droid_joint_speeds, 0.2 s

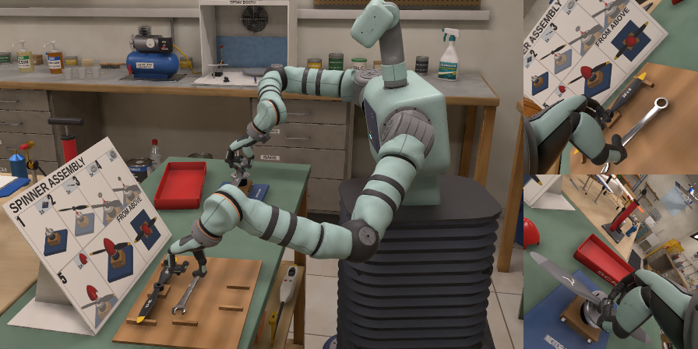R joints 96 45 -80 117 92 -114 145, 496 -66 86, 0 0 -100, 97 -24 0, 4, tips 15 27 91, 15 50 92, 6 36 62. L joints 37 50 11 79 82 -94 13, 588 467 47, 1 0 -100, -98 19 -1, 14, tips 14 -20 91, 14 -58 91, 5 -37 62. Torso joints 200. Base. Camera 415 1499 683, 1 -93 -36, -100 -1 -1

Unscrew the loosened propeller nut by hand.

[-0.71, 0.49, 0.67, 0.26, -0.94, 1.45, -2.83, 1.00, 0.005, 0.031, -0.015, 0.009, -0.033, -0.016, 0.000, 0.000, -0.016, 0.00, 0.00, 0.00, -0.01, 0.00, 0.00, -0.01, 0.82, 0.000, 0.000, 0.000, 0.000, 0.000, 0.000, 0.000, 0.000, 0.000, 0.000, 0.000, 0.000, 0.00]
